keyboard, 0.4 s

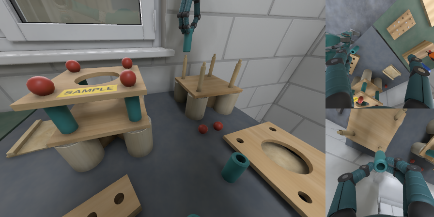R 106 -16 538, 0 100 0, -70 0 -71, 23, tips 0 -20 144, 12 20 146, -12 20 146. L -461 9 -80, 0 100 0, -89 0 45, 126, tips 0 75 146, 12 -74 147, -12 -74 147. Base. Head -43 34. Camera 303, 0 57 82, 100 0 0

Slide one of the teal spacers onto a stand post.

R> d1 f18 s1 j1 x15
